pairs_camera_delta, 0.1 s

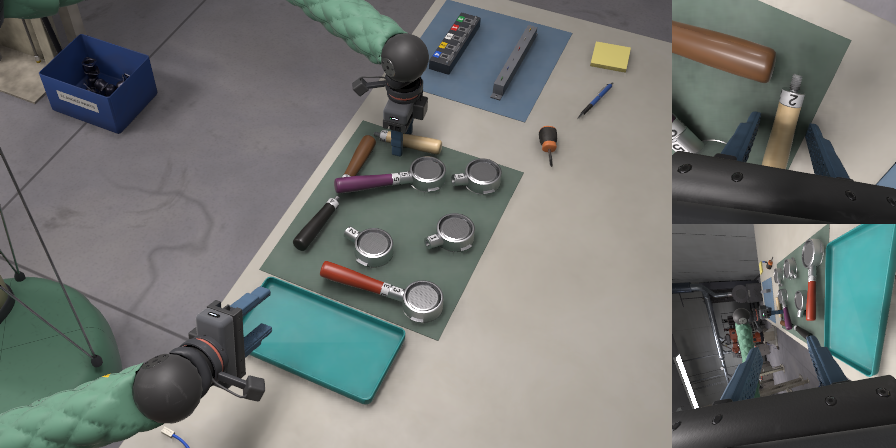R -110 131 1320, 52 -40 76, 0 89 46, 54. L 133 -171 1804, 4 64 76, 36 -72 59, 55. Camera 1291, -3 -64 -77

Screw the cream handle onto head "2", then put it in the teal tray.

R: position x=+0 y=+0 z=+0 | L: position x=+0 y=+0 z=+0 rotation rx=+0.0 ry=-0.1 rz=+0.1 grip=-40
